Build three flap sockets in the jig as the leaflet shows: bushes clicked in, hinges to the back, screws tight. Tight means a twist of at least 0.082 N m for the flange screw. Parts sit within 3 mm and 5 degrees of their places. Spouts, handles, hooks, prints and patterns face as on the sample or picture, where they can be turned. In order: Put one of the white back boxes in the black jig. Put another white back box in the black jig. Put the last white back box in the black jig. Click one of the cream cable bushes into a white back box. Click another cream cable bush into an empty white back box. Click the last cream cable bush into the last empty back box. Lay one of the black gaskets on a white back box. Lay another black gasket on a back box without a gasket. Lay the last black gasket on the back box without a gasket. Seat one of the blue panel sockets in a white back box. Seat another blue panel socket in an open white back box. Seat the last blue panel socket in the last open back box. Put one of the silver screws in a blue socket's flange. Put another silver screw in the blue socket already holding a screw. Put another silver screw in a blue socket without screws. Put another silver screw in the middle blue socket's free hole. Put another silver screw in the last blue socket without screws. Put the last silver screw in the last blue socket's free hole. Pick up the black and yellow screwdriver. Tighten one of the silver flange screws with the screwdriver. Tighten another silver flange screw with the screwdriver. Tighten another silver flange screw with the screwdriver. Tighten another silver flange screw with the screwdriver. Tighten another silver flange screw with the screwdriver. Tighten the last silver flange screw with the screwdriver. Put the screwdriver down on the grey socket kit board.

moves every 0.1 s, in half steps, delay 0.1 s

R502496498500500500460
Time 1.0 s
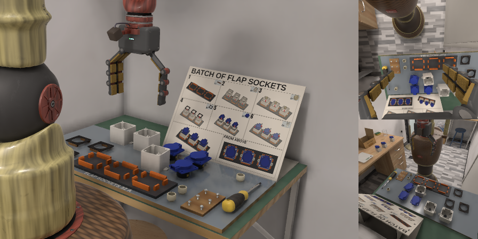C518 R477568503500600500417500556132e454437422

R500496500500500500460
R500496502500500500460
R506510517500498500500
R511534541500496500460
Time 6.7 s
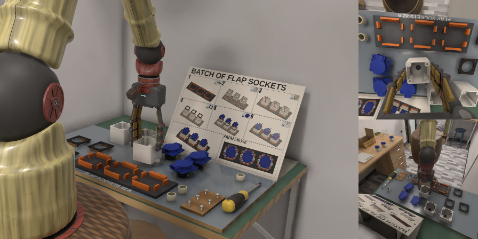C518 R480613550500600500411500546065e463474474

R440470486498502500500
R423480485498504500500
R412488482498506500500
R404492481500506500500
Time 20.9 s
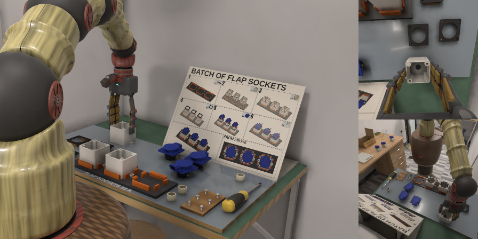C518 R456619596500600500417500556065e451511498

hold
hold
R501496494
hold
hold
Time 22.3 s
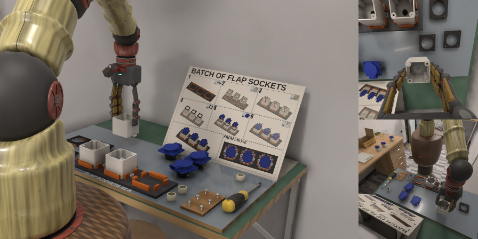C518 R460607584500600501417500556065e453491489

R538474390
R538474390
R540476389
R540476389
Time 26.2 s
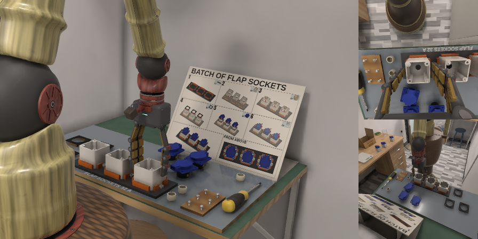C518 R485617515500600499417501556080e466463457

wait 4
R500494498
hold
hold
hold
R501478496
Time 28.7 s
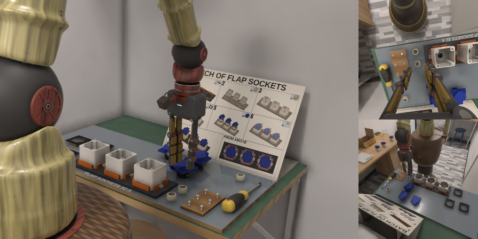C518 R507610506500600500424500565038e475458447

R502540498500502500500
R502518498
hold
hold
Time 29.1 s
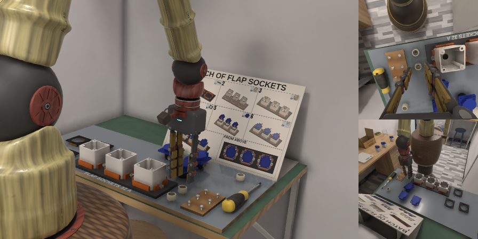C518 R508617506500600500425500566038e478463452

hold
hold
R500512498
R500524498
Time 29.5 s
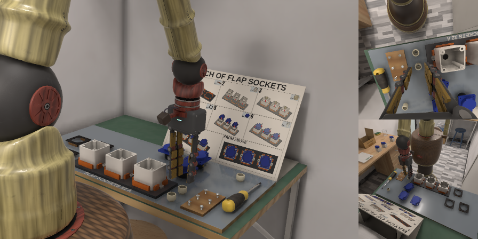C518 R508617505500600500425500566038e478463452

R499530496
R502522498500500500481
R501514496
R501506496
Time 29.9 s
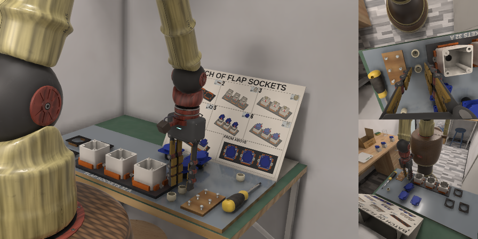C518 R508623506500600499425500566038e480466454

hold
hold
hold
hold
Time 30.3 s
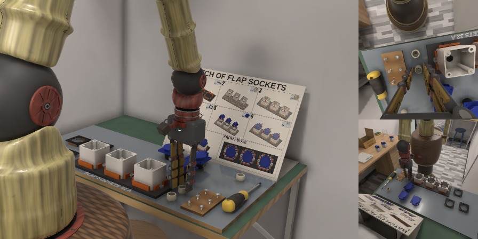C518 R508624505500600500425500566025e480467455

hold
hold
R500498498502500500495
hold
hold
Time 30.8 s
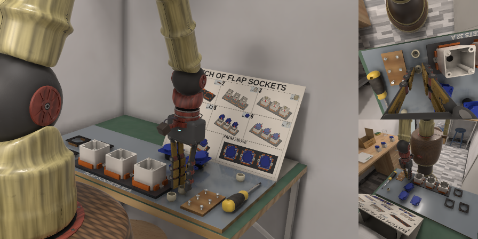C518 R508624505500600500425500566022e480467455

hold
hold
R500478498500500500500
R498458498
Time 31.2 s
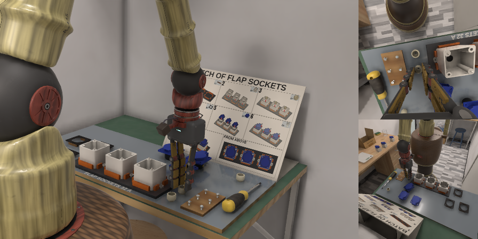C518 R508624505500600500425500566022e480467455

R494438501500494500500
R488430502500490502500
R482432510500488502500
R475440516500488502500
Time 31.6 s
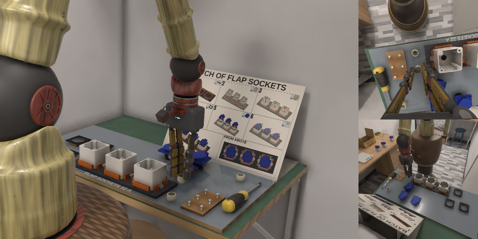C518 R506614506500600500423500564022e477461450

R463456520500488502500
R456464525500488502500
R449476529500488502500
R441484533500488502500
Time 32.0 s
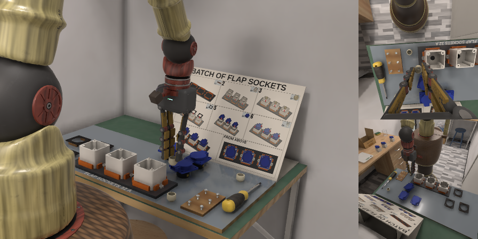C518 R500604510499600501418499557022e471456447

R427492540500486502500
R414494549500484502500
R405496555501482504500
R403498555503480504500
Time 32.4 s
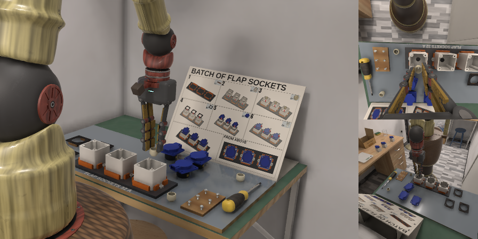C518 R485602519499600500413499549022e464456451

R403498555503480504500
R405496555503480504500
R405498555501480504500
R405498555501482504500
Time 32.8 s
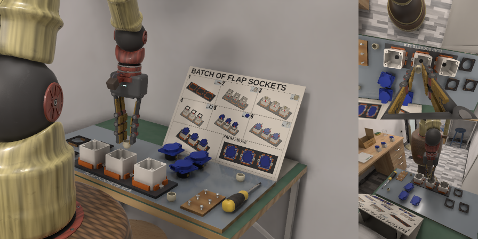C518 R465603531497600500407497536022e455459457

R411502551501482504500
R422504545503484504500
R446508528503488504500
R470508514
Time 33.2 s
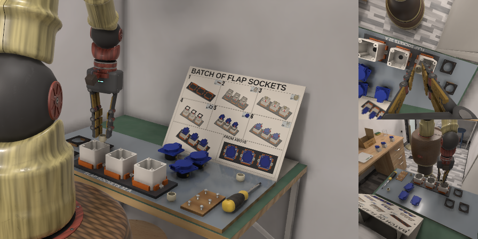C518 R447604542496600500403496524022e447463464

R489504504500496502500
hold
hold
hold
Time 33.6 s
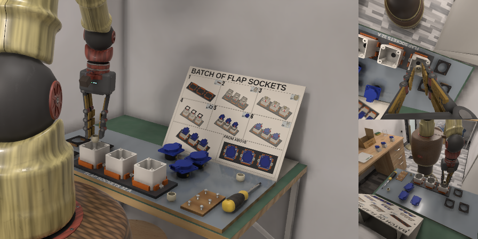C518 R443605544495600500402495520022e446465466

R500514498
R500532498
R499544496
R498538498
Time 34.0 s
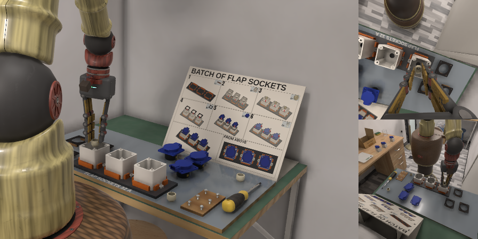C518 R443610544495600499402495520022e446467468

R497530496
R499522496500500500510
R501512496500500500504
hold
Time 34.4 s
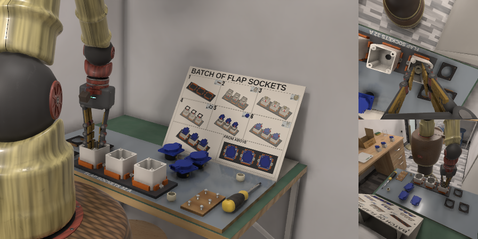C518 R442616544495600499402495520022e445471471

hold
hold
hold
R500496498502500500493
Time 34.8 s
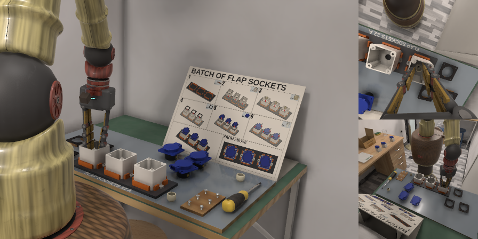C518 R442617544495600499402495520027e445472471

R500496498
hold
hold
R501496496500500502476
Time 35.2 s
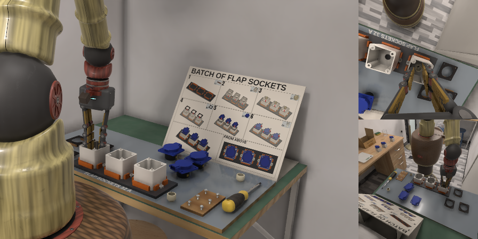C518 R442617544495600500402495520024e445472471

hold
hold
R500496498
hold
